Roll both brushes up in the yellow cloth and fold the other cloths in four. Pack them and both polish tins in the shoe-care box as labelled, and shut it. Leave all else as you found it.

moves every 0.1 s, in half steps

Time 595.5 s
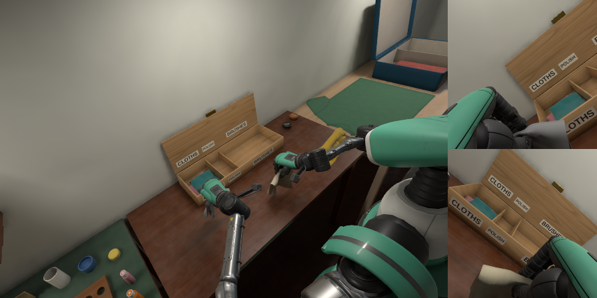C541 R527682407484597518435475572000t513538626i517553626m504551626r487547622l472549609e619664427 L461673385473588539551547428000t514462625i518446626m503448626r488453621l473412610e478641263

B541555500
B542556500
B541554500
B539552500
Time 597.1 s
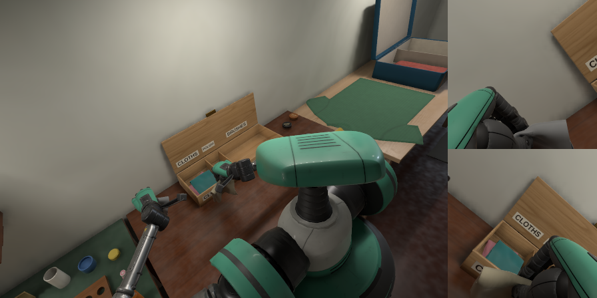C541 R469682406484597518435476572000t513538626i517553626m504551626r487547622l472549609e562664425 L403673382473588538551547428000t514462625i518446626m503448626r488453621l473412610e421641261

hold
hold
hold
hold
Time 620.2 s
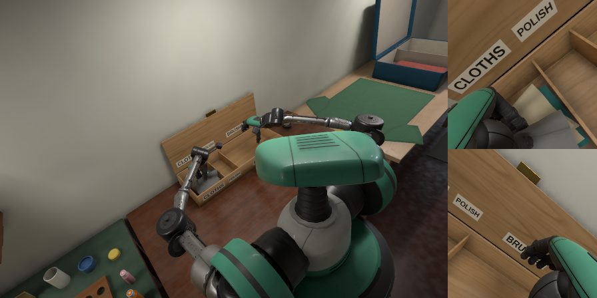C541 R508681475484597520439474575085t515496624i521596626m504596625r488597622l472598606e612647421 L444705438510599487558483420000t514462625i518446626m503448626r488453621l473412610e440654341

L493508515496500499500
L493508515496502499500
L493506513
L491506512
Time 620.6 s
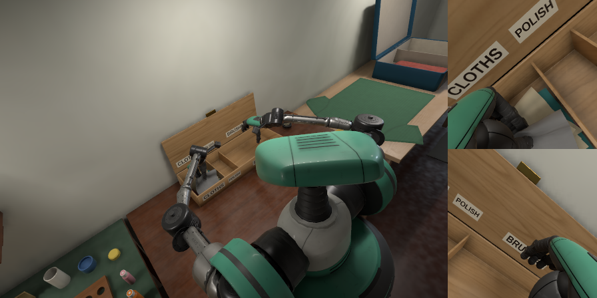C541 R508681475484597520439474575085t515496624i521596626m504596625r488597622l472598606e612647421 L443707442511598484557481420000t514462625i518446626m503448626r488453621l473412610e444653344

L491508510498500498500
L491508510
L493508513
L493508513500502500500
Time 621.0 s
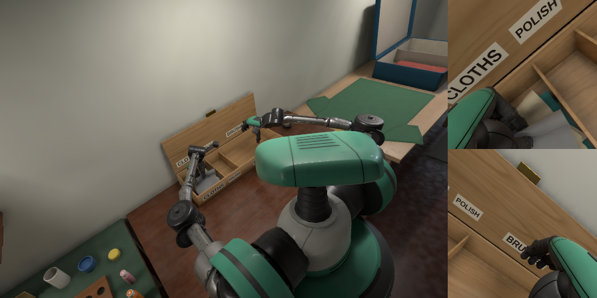C541 R508681475484597520439474575085t515496624i521596626m504596625r488597622l472598606e612647421 L441709444512598483557479420000t514462625i518446626m503448626r488453621l473412610e447653347

L493508511498502500500
L494506509
L494504507
L497504505500500500500
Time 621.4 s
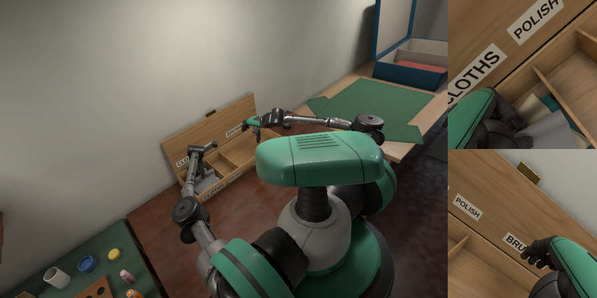C541 R508681475484597520439474575085t515496624i521596626m504596625r488597622l472598606e612647421 L440710446512598482556478420000t514462625i518446626m503448626r488453621l473412610e450652349

L497502503e508490508
Le503490507
L500498500500500500500
hold
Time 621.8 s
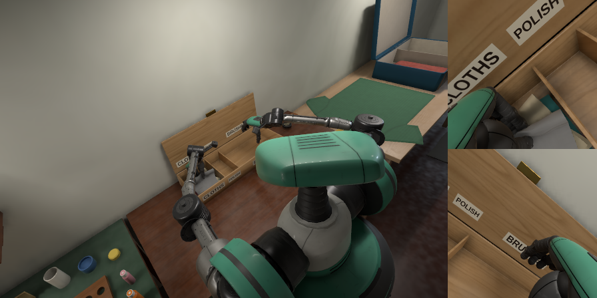C541 R508681475484597520439474575085t515496624i521596626m504596625r488597622l472598606e612647421 L440710446512598482556478420000t514462625i518446626m503448626r488453621l473412610e451651350

R500498500
hold
L498498502502498500500
L497500503503494503500
L497500503507492506500
L497500503509490506500
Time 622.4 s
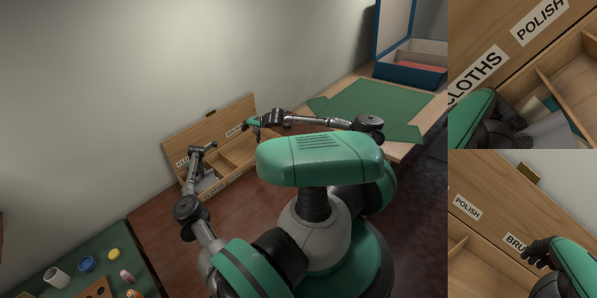C541 R508680475484597520439474575085t515496624i521596626m504596625r488597622l472598606e612647421 L439710447511598485559481422000t514462625i518446626m503448626r488453621l473412610e451651350

L495500505509492506500t503477491i502515494m501506497r500499500l499501500
L495500505509496506500t502485495i502509497m501504498r500497500l498512502
L495498503508500508500t501498499i502497500m501496499r500493500l499521501
L496498501508500508500t500500499i500496500m500497499l501520500
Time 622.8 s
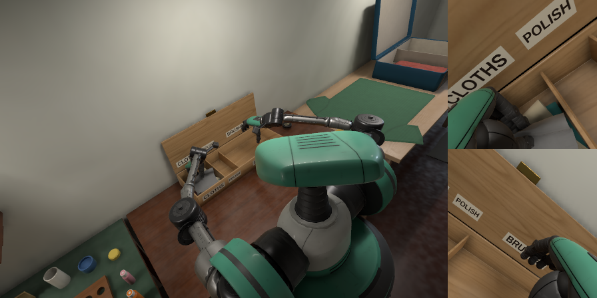C541 R508680475484597520439474575085t515496624i521596625m504596625r488597622l472598606e612647421 L438710448508599490562488423000t515462625i521446627m504447626r488452621l471421612e448652348

L496498501511500507500t500502499i500494499m500495499r500492500l501514498
L498498502511500507500t500504500m500496500l500505498
L496498501510500509500t500505500i500497499m500495500r500493500l500501498
L498498502510500509500t500503500i500500499m500498500r500497500l501500499
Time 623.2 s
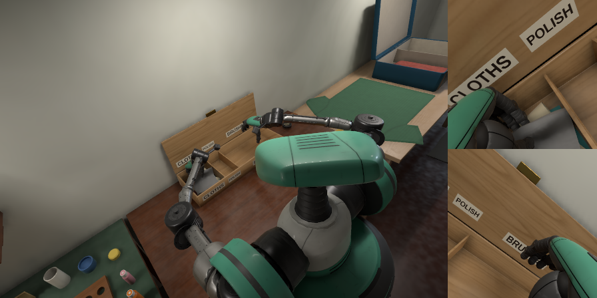C541 R508680475484597520439474575085t515496624i521596625m504596625r488597622l472598606e612647421 L437710449502600498563497422009t515465624i521440626m504441625r488442621l472438610e445653345

L495500503510500509500t500504500i500498500m500497500r500495500l501497499
L493500503512500509500t500501500i499500500m500499500r500499500l500499500
L492500498514500511500t500503500i500497500m500497500r500497500l500497500
L491500496516502512500t500501500i500499500m500499500r500499500l500500501
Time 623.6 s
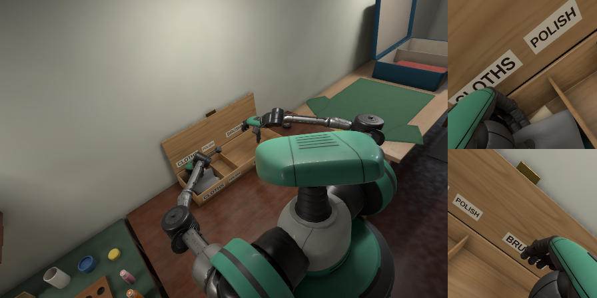C541 R508681475484597520439474575085t515496624i521596625m504596625r488597622l472598606e612647421 L435710449495600506563508422014t515468624i521439625m504439625r488438621l472436609e442655342

L488500497516502512500t500502500i500498500m500498500r500498500l500498500
L486500497514500511500
L488500497512500509500i500499500
L494500499511502507500
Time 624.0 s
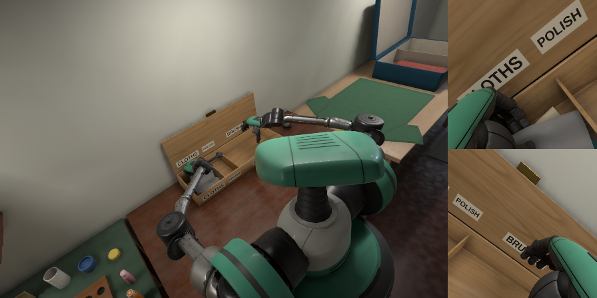C541 R508680475484597520439474575085t515496624i521596625m504596625r488597622l472598606e612647421 L433710449488598515561520423017t515469624i521437625m504437625r488437621l472434609e439656339

L495496497507502506500
L498492498
L500484498502502502500e493488496
L500476498e491484496
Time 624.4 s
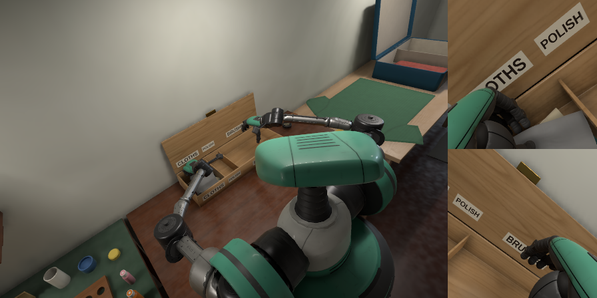C541 R508680475484597520439474575085t515496624i521596626m504596625r488597622l472598606e612647421 L432709449485597519559525423018t515469624i521437625m504437625r488437621l472434609e437656337

L498470498502502500500e489484495
L500466498
L501466496
L503464497t500501500i500499500r500499500
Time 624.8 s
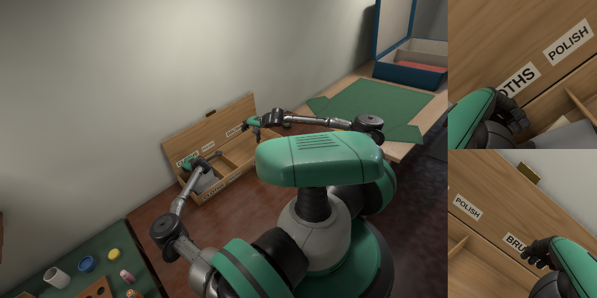C541 R508680475484597520439474575085t515496624i521596626m504596625r488597622l472598606e612647421 L432702448484597521558526423018t515469624i521437625m504437625r488437621l472434609e435653336

L502466492m500499500l500499500
L503468486498500500500
L505470479497500497500t500503500i500497500m500497500r500497500l500497500
L509468471495502497500t500501500i500499500m500499500r500499500l500499500
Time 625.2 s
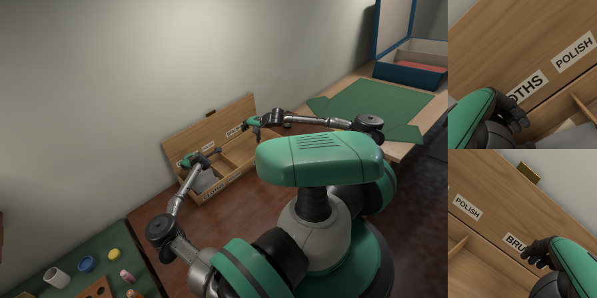C541 R508680475484597520439474575085t515496624i521596626m504596625r488597622l472598606e612647421 L433696446485597520558525423020t515471624i521436625m504435625r488435621l472433609e433651334

L510468465493500496500t500506500i500495500m500495500r500494500l500495500
L511468461493500494500t500501500i500498500m500499500r500499500l500499500
L511470459493500494500t500506500i500494500m500494500r500494500l500494500e481478477
L509472459491500494500t500501500i500498500m500498500r500499500l500499500
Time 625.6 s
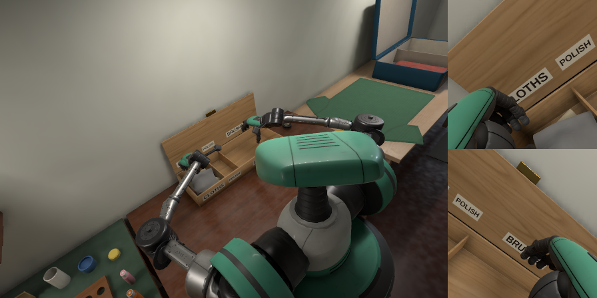C541 R508680475484597520439474575085t515496624i521596626m504596625r488597622l472598606e612647421 L435690438488598516559519422028t515474624i521432625m504432625r488431621l472429609e429648330

L510474465493500494500t500506500i500495500m500494500r500494500l500494500
L509480471493500496500i500496500
L504486482
hold
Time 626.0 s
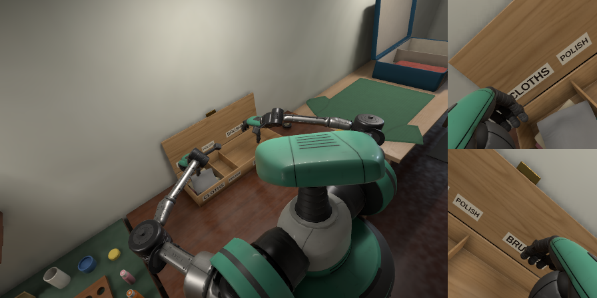C541 R508680475484597520439474575085t515496624i521596625m504596625r488597622l472598606e612647421 L437686432491599511560515421038t514480624i521426625m504426625r488426621l472424609e427645327

L500498498
hold
hold
L500500500500500498500
L498500498 B500499500
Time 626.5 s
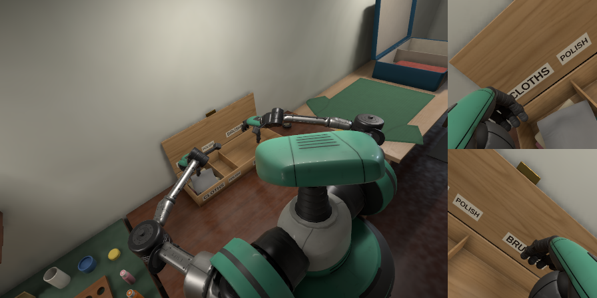C541 R508680475484597520439474575085t515496624i521596626m504596625r488597622l472598606e612647421 L437685432491599511560514421039t514480624i521426625m504426625r488425621l472424609e426645326

L497500497 B500498500
L495500497 B500497500
L495500495 B500496500
L494498492 B500495500
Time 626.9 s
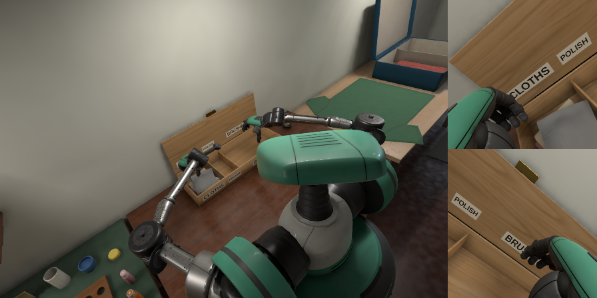C541 R509680476484597520439474575085t515496624i521596626m504596625r488597622l472598606e613647421 L437686432492599511560514421039t514480624i521426625m504426625r488425621l472424609e427645326

L492498492 B500494500
L490500491 B500493500
L488500491 B500492500
L486500489 B500491500
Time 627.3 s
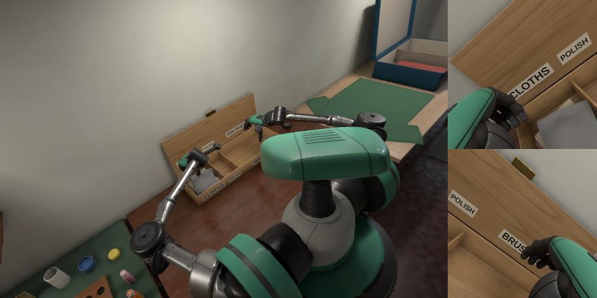C541 R512680478484597520439474575085t515496624i521596626m504596625r488597622l472598606e615647423 L437685432492599511560514421039t514480624i521426625m504426625r488425621l472424609e428645326

L484498488 B500490500
L485500486 B500489500
L483500486 B500488500
L483500486 B500488500
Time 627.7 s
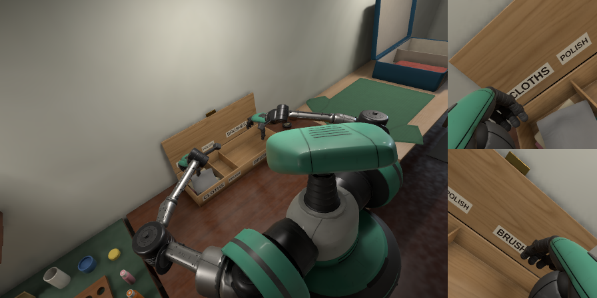C541 R515680480484597520439474575085t515496624i521596626m504596625r488597622l472598606e619647426 L437686432492599511560514421039t514480624i521426625m504426625r488425621l472424609e430645325

L481498485 B500487500
L479498483 B500486501
L478500481 B500485501
L478500481 B500485500
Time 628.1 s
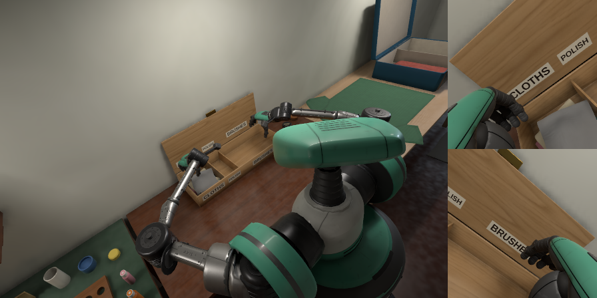C541 R519680484484597520439474575085t515496624i521596626m504596625r488597622l472598606e623647430 L437686432492599511560514421039t514480624i521426625m504426625r488425621l472424609e432646324

L478500481e490494479 B500485500
L476498480e490492479 B500484500
L474498480e491494477 B500483500
L474500480 B500483500
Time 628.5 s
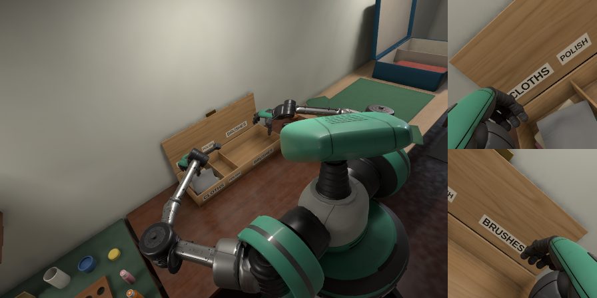C541 R525680488484597520439474575085t515496624i521596626m504596625r488597622l472598606e628647434 L437685432492599511560514421039t514480624i521426625m504426625r488425621l472424609e435645324

L474500480 B501483500
L474500480 B501482500
L470500477 B500481500
L472500477 B500482501
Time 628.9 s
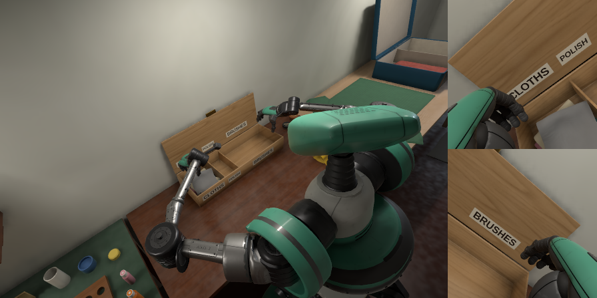C541 R530681493484597520439474575085t515496624i521596625m504596625r488597622l472598606e633647438 L437686432492599511560514421039t514480624i521426625m504426625r488425621l472424609e439645323

L474498478 B500482500
L472498477 B500482500
L470500477 B500481500
L472500477 B500481501
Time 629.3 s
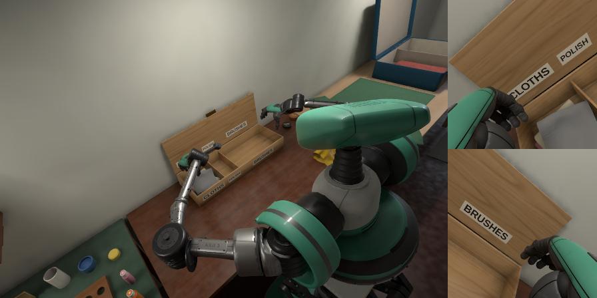C541 R536680498484597520439474575085t515496624i521596625m504596625r488597622l472598606e639647443 L437685432492599511560514421039t514480624i521426625m504426625r488425621l472424609e444645322

L474500478 B500481500
L474500480 B500482500
L472498477 B500482500
L472498477e497490477 B500483500
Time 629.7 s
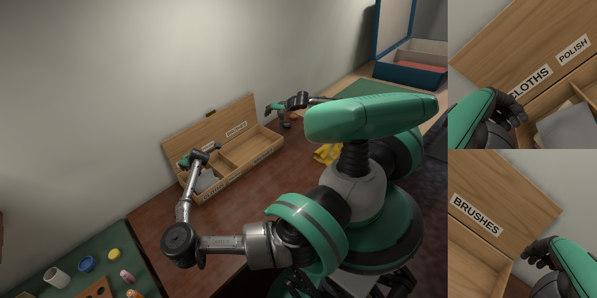C541 R541680502484597520439474575085t515496624i521596625m504596625r488597622l472598606e645647448 L438686432492599511560514421039t514480624i521426625m504426625r488425621l472424609e449645322

L474500478500502500500 B500483500
L474498480 B500483500
L474502480 B500483501
L475498482 B500484500
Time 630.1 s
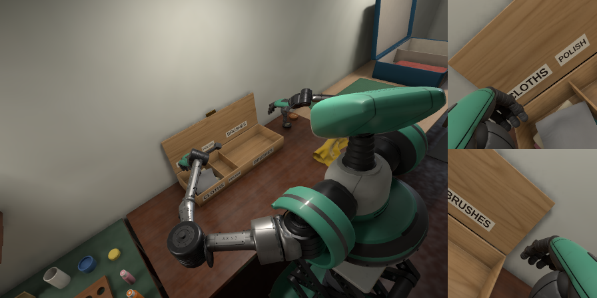C541 R547681507484597520439474575085t515496624i521596626m504596625r488597622l472598606e650647452 L438686432492599512559514421039t514480624i521426625m504426625r488425621l472424609e454643322

L476500480 B500484500
L478500481 B500485500
L479500483 B500486501
L479498483 B500487500
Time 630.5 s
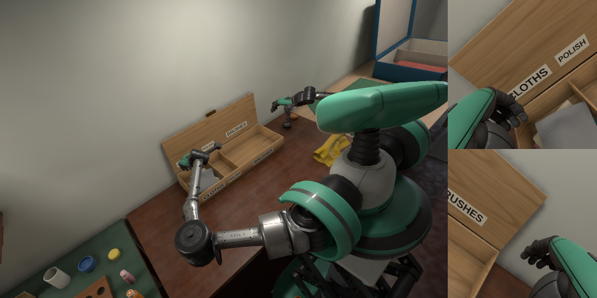C541 R551681511484597520439474575085t515496624i521596626m504596625r488597622l472598606e655647456 L438686432492599511559514421039t514480624i521426625m504426625r488425621l472424609e459643322

L479500483 B500487500
L483498486 B501488500
L484498488 B501488500
L484500488 B500489500
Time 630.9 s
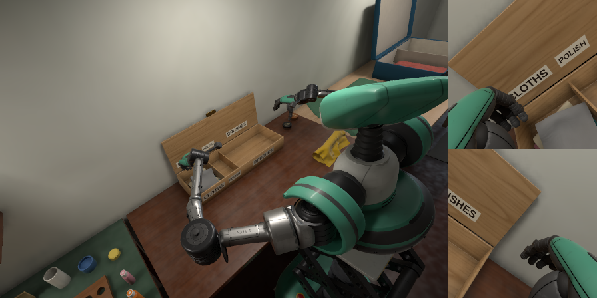C541 R555680514484597520439474575085t515496624i521596625m504596625r488597622l472598606e659647460 L438685433492599512559514421039t514480624i521426625m504426625r488425621l472424609e463643323

L484502488 B500490500
L487498487 B500492500
L489498487 B500492500
L490500491 B500493500
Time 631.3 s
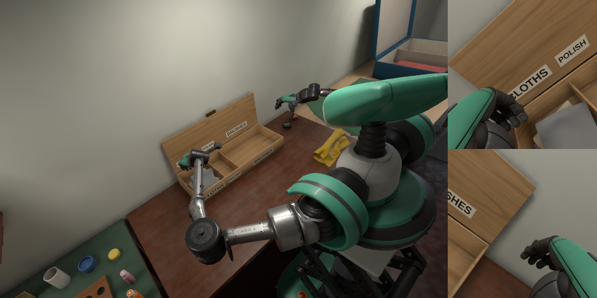C541 R558680516484597520439474575085t515496624i521596625m504596625r488597622l472598606e662647462 L438685433492599512559514421039t514480624i521426625m504426625r488425621l472424609e466643323

L493500494 B500494500
L493500494 B500496500
L493500494 B500496500
L495500495
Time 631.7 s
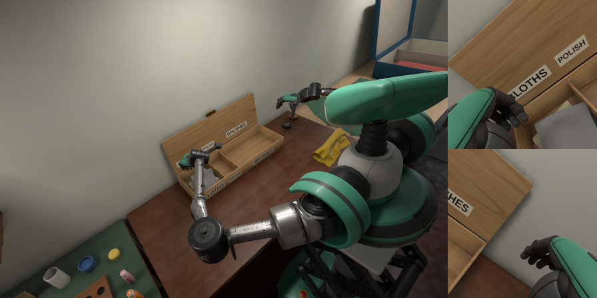C541 R559680517484597520439474575085t515496624i521596625m504596625r488597622l472598606e663647463 L438685433492599512559514421039t514480624i521426625m504426625r488425621l472424609e468643323

L497500497 B500498500
hold
hold
hold
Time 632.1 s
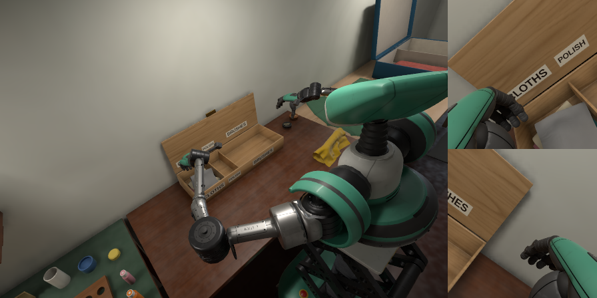C541 R560681517484597520439474575085t515496624i521596625m504596625r488597622l472598606e664647464 L438686433492599512559514421039t514480624i521426625m504426625r488425621l472424609e468643323

R502506509498500498500 L498494489t501501500m500499500
R506512520497502497500t500501500l500499500 L497490479502502502500i500499500r500499500l501499500
R510520529495504497500 L493486468503504503500
R513522534493504496500 L494484464504504501500t500501500m500499500r500499500l500499500
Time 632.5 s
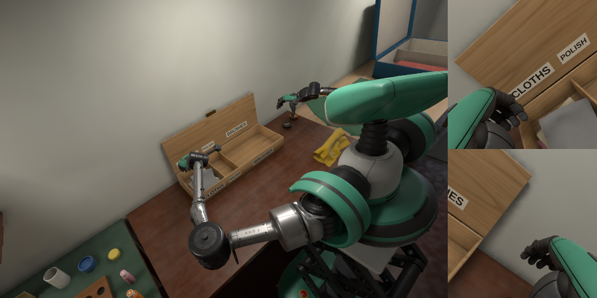C541 R561684522486598517440478577084t515497624i521596626m504596625r488597622l472597606e662648464 L437684428490599513558516420041t515481624i521425625m504425625r487425621l473423609e469642319

R514526538493502494500l500499501 L492482461504504501500r500499500l500499500
R513526542493502494500t500501500r500499500l500500501 L493480457503504503500t500502500i500499500m500499500r500499500
R515530542493504494500i500499500m500499500l500498501 L492480453505504503500l500499500
R513530542491504494500i499500500m500500499l500501500 L490478453505504503500i500499500m500499500r500499500l500498500
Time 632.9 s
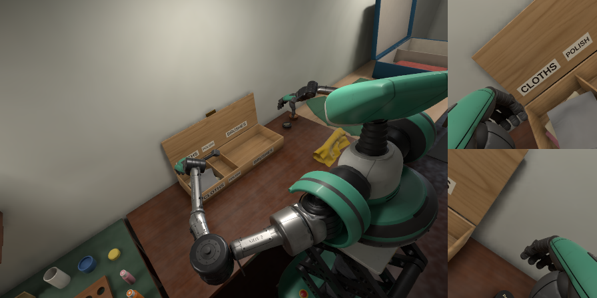C541 R564690530490599512441485579083t515498624i521596626m504596625r488596622l473594607e659649465 L436680419489598517555520419043t515482624i521424625m504424625r487424621l472422609e471641310

R513532540491504494500i500499500m500499500l500501499 L489478450503504503500t500501500i500499500r500499500
R512532538493504494500 L489478448503504503500t500501500i500499500m500499500r500498500
R511532533495504495500l500501500 L489478448506504501500i500499500r500499500
R508530527495504495500 L491478449506506501500t500502500i500499500m500499500r500499500l500499500
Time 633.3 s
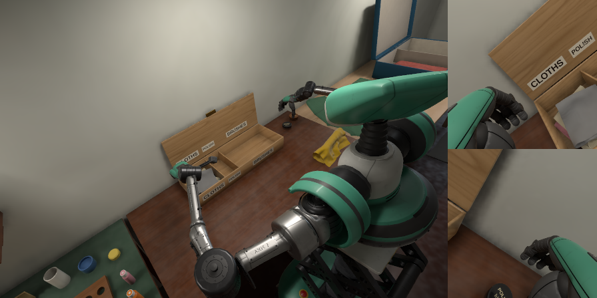C541 R566696537495600507442492581082t515498624i521595626m504595625r488596622l472597606e655652467 L434675409487597521553524418045t515483624i521423625m504423625r487422621l472420609e475638299

R506532520495502495500 L491478449503506503500t500501500i500499500r500499500
R505534515495502497500 L491480449503504503500t500502500i500499500m500498500l500499500
R503538513495502497500 L490480453503504503500t500501500i500499500
R503538513497502497500 L492480455506504501500i500499500r500499500l500499500
